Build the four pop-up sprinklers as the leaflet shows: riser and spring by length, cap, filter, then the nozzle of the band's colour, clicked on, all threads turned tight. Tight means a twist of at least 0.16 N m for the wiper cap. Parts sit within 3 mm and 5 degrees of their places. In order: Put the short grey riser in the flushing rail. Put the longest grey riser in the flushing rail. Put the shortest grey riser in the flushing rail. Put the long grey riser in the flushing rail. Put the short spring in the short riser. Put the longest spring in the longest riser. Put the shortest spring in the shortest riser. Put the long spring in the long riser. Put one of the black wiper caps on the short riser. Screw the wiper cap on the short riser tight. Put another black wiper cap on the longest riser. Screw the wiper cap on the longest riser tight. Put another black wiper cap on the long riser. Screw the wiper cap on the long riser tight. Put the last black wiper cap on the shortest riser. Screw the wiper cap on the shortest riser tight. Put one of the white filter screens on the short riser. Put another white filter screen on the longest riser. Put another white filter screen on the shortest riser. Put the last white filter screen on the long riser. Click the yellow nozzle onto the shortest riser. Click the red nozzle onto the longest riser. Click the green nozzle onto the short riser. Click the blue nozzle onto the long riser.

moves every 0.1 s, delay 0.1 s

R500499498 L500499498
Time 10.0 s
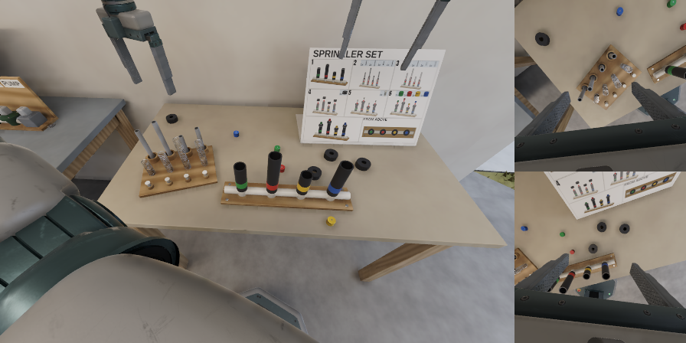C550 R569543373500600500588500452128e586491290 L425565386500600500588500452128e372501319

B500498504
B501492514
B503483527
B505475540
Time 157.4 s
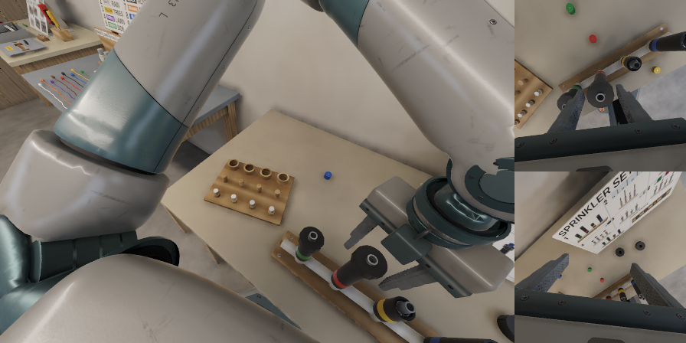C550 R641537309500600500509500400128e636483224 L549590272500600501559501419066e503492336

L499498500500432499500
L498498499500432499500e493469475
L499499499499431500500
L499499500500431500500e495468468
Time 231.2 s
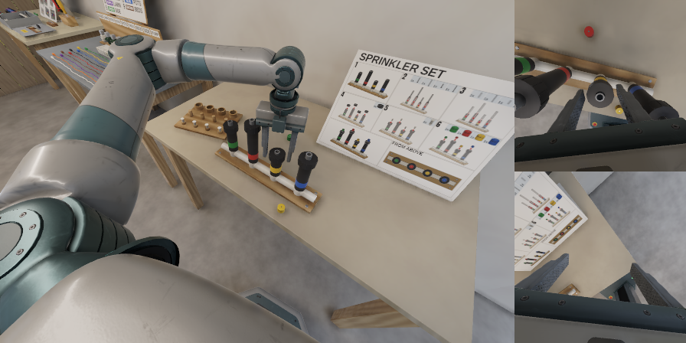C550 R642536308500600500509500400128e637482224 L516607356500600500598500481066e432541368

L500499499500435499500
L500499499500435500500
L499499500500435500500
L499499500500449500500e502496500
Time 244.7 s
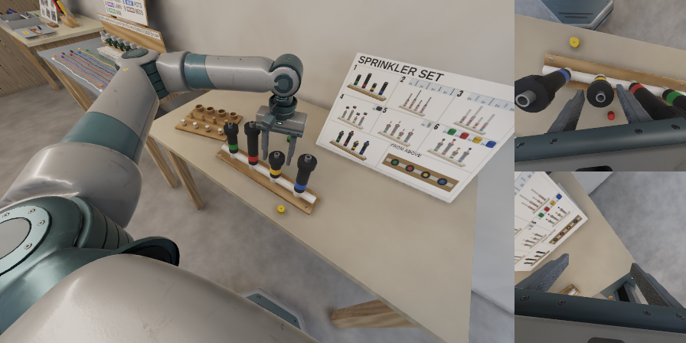C550 R642538308500600500509500400128e637483224 L516611356500600500403500523067e432548368

L499499499500435500500
L500499500500435500500
L500499499500435500500e502498501
L500499499500435500500
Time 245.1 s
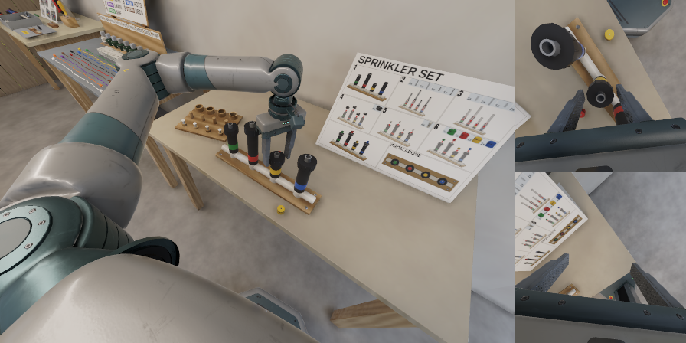C550 R642538308500600500509500400128e637483224 L516611356500600500414500449067e432549368

L499499499500435500500
L499499499500435500500
L499499500500435500500e502500501
L499499499500435500500
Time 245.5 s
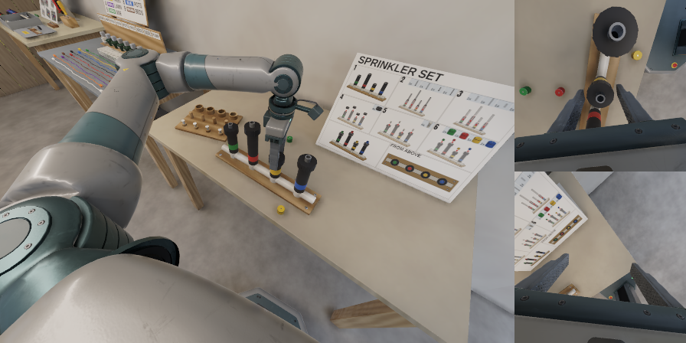C550 R642539308500600500509500400128e637483224 L516611356500600500475500403067e432548368

L499499499500435500500
L499500499499436500500e502499501
L499500499499436500500
L500499500500435500500
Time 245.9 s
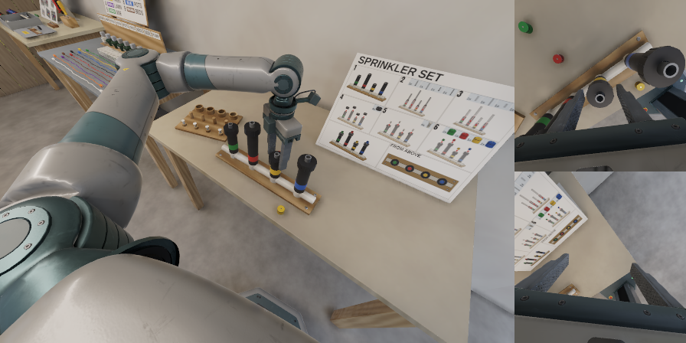C550 R642539308500600500509500400128e637484224 L516611356500600500549500413067e432548368

L499499499500435500500
Re499501504 L500499499500435500500e501498500
L499499499500435500500
L499499499500435500500
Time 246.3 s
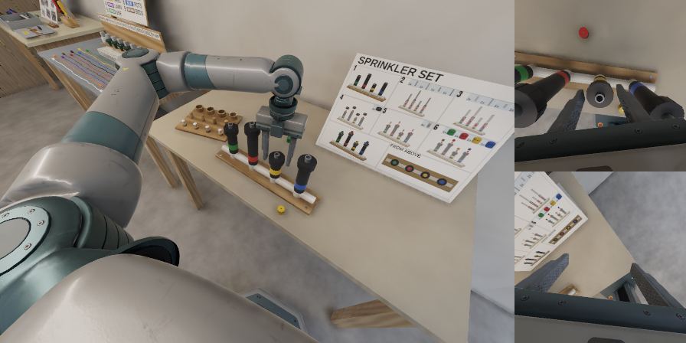C550 R642539308500600500509500400128e637483224 L516611356500600500596500472067e432548368

L499499499500435500500
L499499499500435500500e501499500
L499499499500435500500
L500499499500435500500
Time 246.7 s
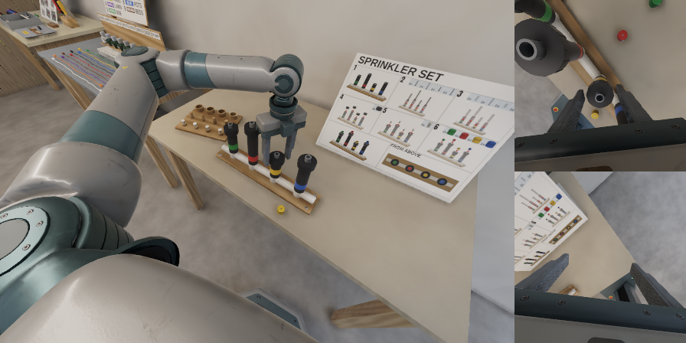C550 R642538308500600500509500400128e637483224 L516611356500600500583500556067e432546368

L500499499500449499500
L500499499500470499500
L499499499500488500500
hold
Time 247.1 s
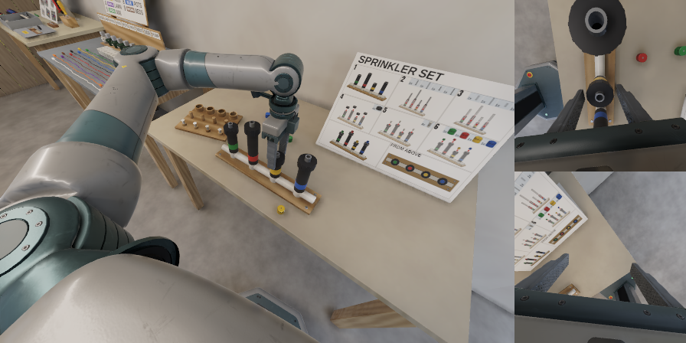C550 R642538308500600500509500400128e637483224 L516611356500600500551500586067e432547368

hold
L499500500500500500477
hold
hold
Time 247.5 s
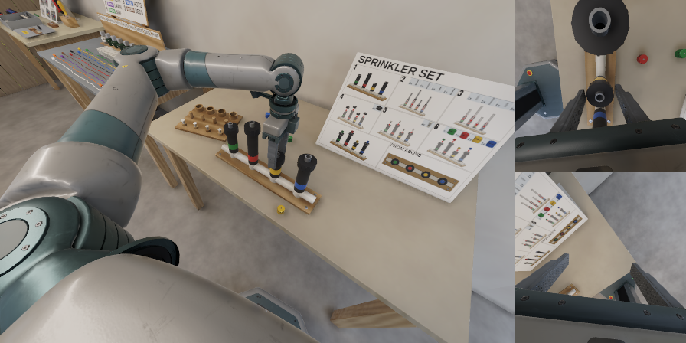C550 R642538308500600500509500400128e637483224 L516611356500600500550500587050e432547368

hold
hold
L500499500501514500500
L500499500501535500500e501500501
Re501501503 L500500500500554499500
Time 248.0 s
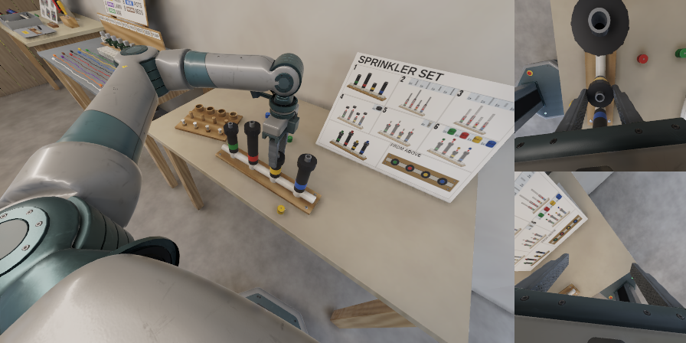C550 R642538309500600500509500400128e637483224 L516611356500600500552500585050e432547368

L500500500500563499500e499501500
L499500500500565499500
L499500500501566500500
L500500500501566500500
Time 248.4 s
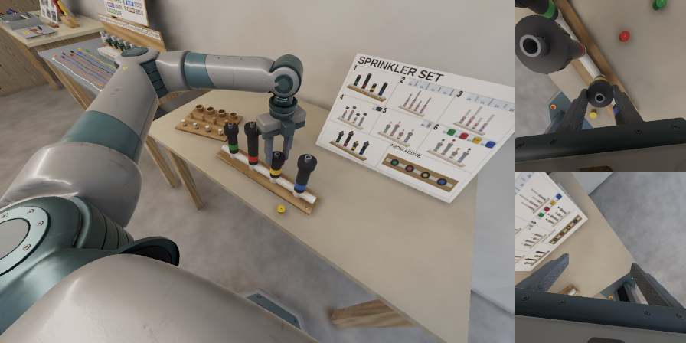C550 R642539309500600500509500400128e638484224 L516611356500600499594500534050e432547368

L500500500501566500500e502499500
L500500500500566499500
L500500500500566499500
L500500500500566500500
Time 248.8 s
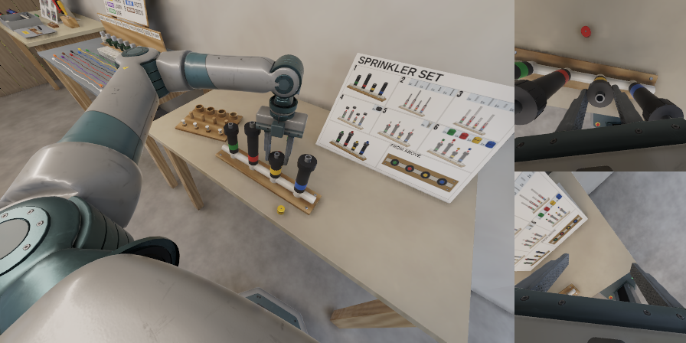C550 R642539309500600500509500400128e638484224 L516611356500600500591500458050e432547368

L500499500500566500500
L500499500500566499500
L500499500500566499500e500501501
L500499500500566499500
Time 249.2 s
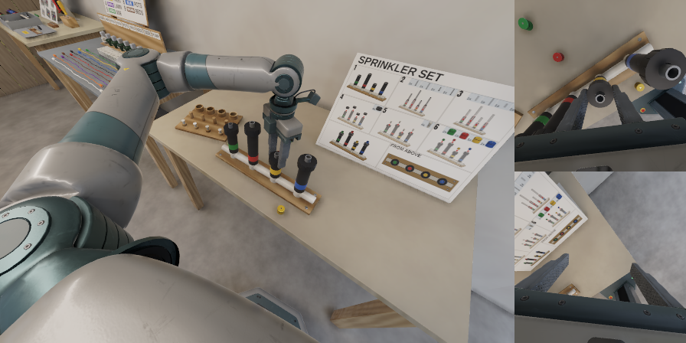C550 R642538309500600500509500400128e637483224 L516611356500600500534500406050e432548368

L500499499500566499500
L500499499500566499500e501500501
L500499499500566499500
L500499499500566500500
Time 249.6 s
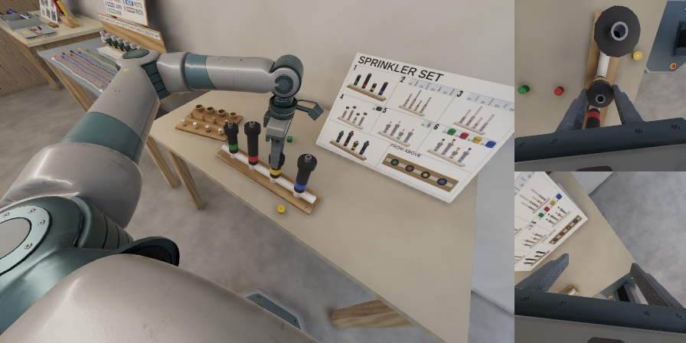C550 R642538308500600500509500400128e637483224 L516612356500600500449500414050e432548368

L500499499500566500500
L500499500500566500500
L500499499500566500500e500499501
L500499499500565500500
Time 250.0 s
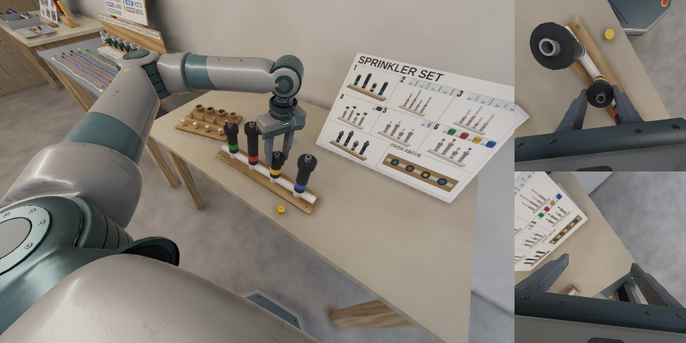C550 R642538308500600500509500400128e637483224 L516612356500600500406500466050e432549368

L500499499500565500500
L500499499500558500500
L500499499500548500500
L500499499500538500500
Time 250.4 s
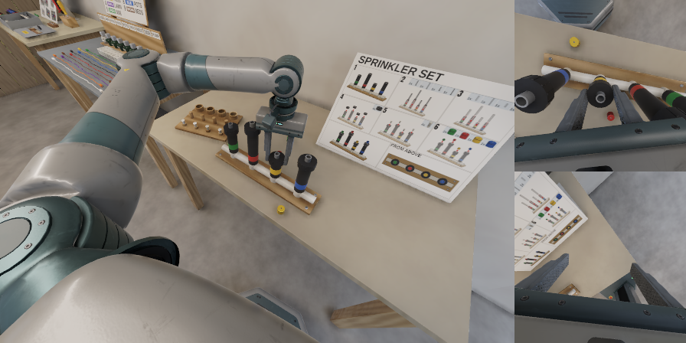C550 R642538308500600500509500400128e637483224 L516612356500600500408500540050e432549368

L500499499500533500500
L500499499500531500500
L500499499500531500500e500498501
L500499499500527500500
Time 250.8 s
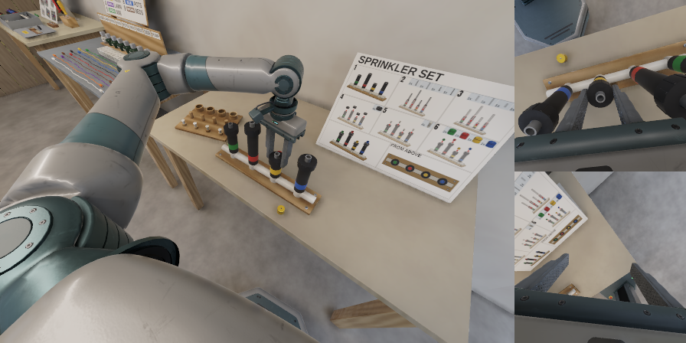C550 R642538308500600500509500400128e637483224 L516612356500600500433500574050e432549368

L500499499500498500500
hold
hold
hold
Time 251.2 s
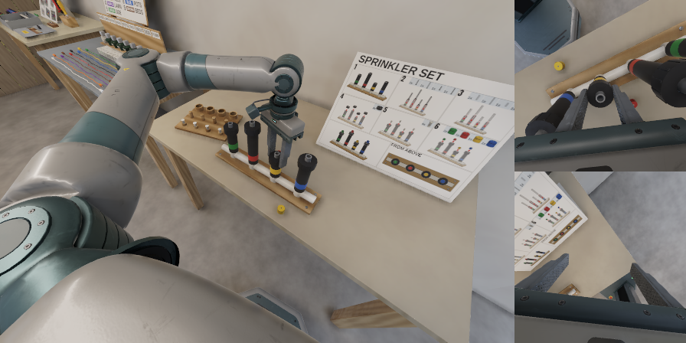C550 R642538308500600500509500400128e637483224 L516611356500600500442500581050e432548368

hold
L500499499500498500516
hold
hold
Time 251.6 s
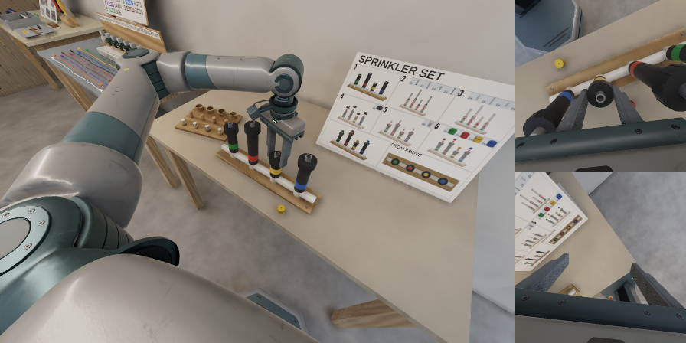C550 R642538308500600500509500400128e637483224 L516611356500600500439500580061e432548368

hold
hold
L499488499
L499475499
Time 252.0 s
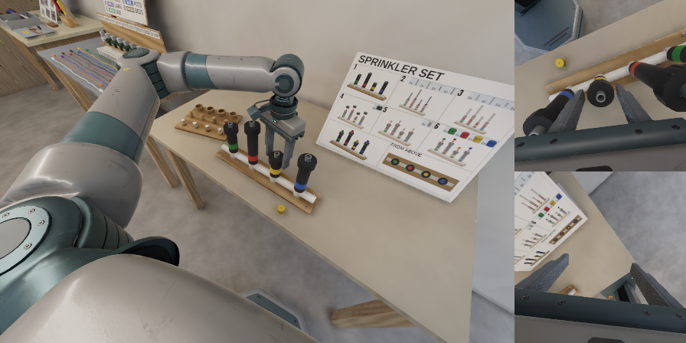C550 R642538308500600500509500400128e637483224 L516611356500600500438500579066e433548368

L499466502
L499466506500500500468
L498473521
L497482538
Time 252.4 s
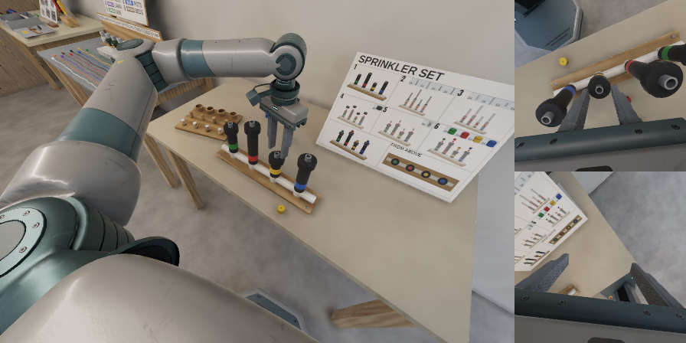C550 R642538308500600500509500400128e637483224 L516601358500600500438500579034e432544368

L494492553
L491500562
L485505564
L480508564
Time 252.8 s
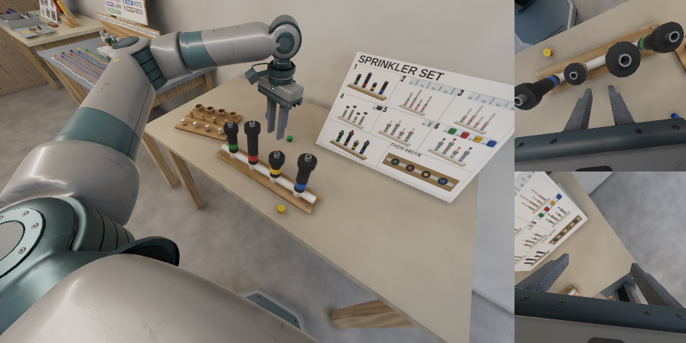C550 R642538308500600500509500400128e637483224 L515598375500600499438501579034e431543368

L474510562501497500500e489505498
L468512559501493500500e489503498
L461514555502486500500
L456516551502480500500
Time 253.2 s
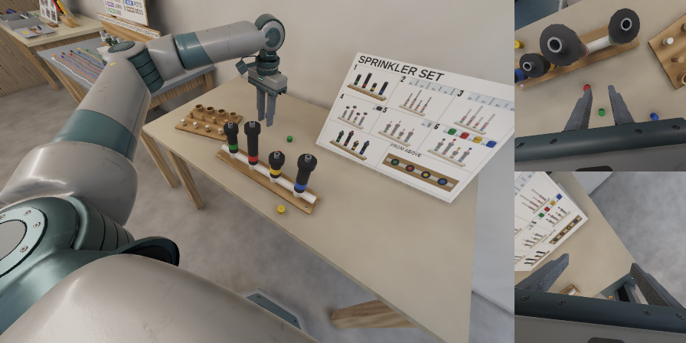C550 R642538308500600500509500400128e637483223 L506602397500600499435501576034e428544367

L451517544501476500500
L446518539501475500500
L443519532501475500500
L440520527501475500500e469507490
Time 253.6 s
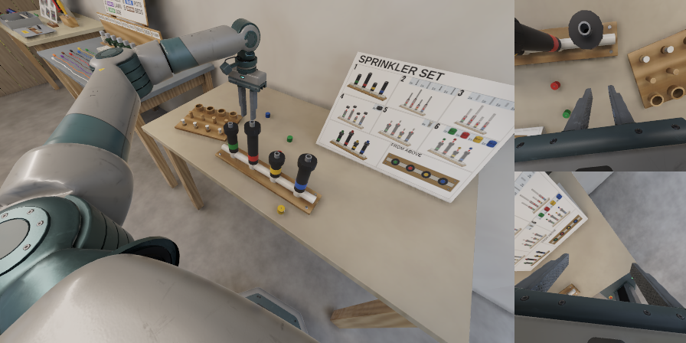C550 R642538308500600500509500400128e637483223 L490608412500600499417501555034e420547365

L439522521501474500500
L439525516501474501500
L445531511501476501500
L454535507501478500500
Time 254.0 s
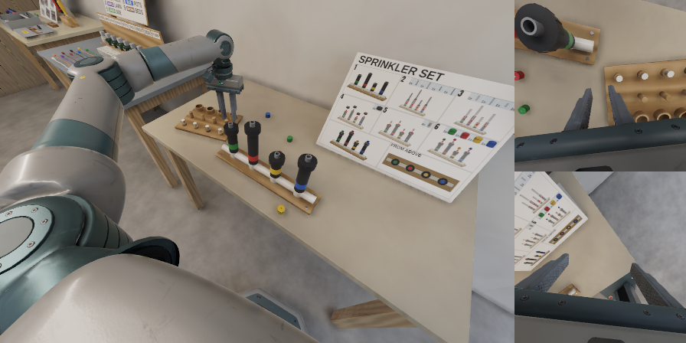C550 R642538308500600500509500400128e638483223 L469616420500600500404500527034e409550361

L469536504500483500500
L483533502500489500500
L494523500
L499512499
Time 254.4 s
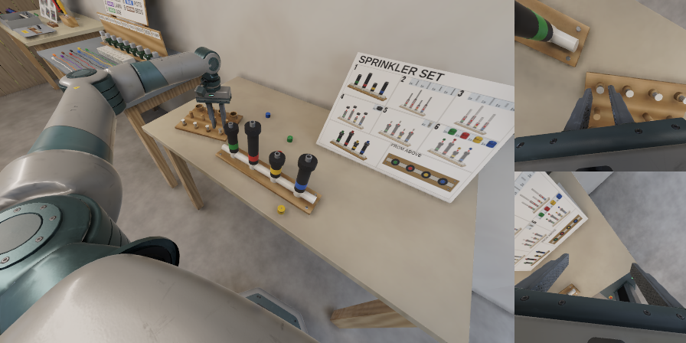C550 R642538308500600500509500400128e638483224 L459629422500600500400500509034e402555358

hold
hold
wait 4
L502498498
hold
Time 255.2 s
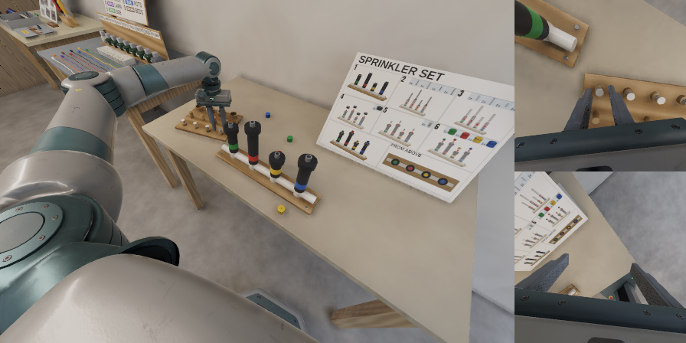C550 R642538308500600500509500400128e638483224 L459631422500600500400500508034e402557358

hold
hold
L500499499500500500479
hold
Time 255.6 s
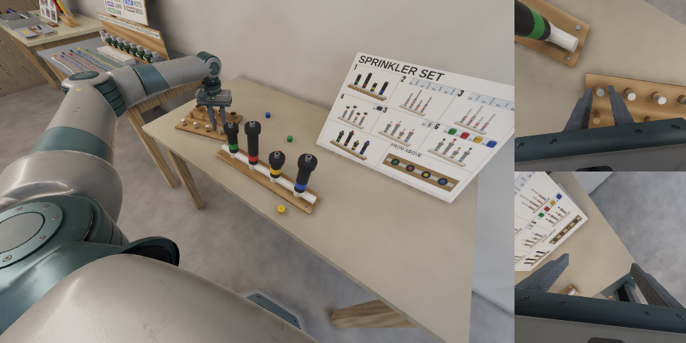C550 R642538308500600500509500400128e638483224 L459630421500600500400500508034e402557358

hold
hold
L500498499
L500488499
L500475499
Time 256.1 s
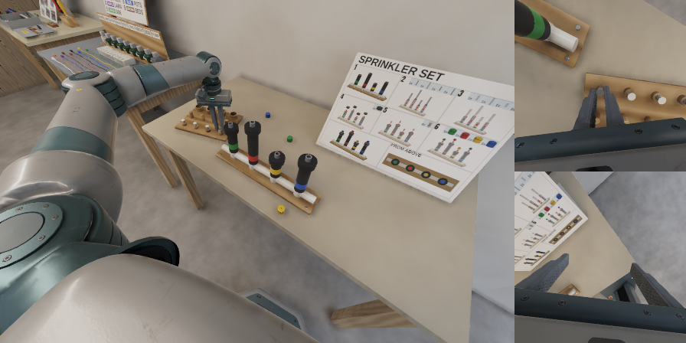C550 R642538308500600500509500400128e638483224 L459630421500600500400500508016e402557358

L501461498501496500500
L502452495500491500500e499480500
L505449490500485500500
L508450484500481500500
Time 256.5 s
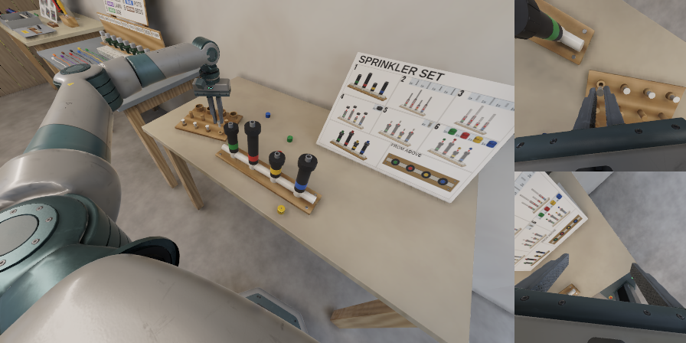C550 R642538308500600500509500400128e638483223 L460618421500600500400500502016e401553358

L512454476500478500500
L515458471500477500500
L518462466499477500500
L519466463499478500500
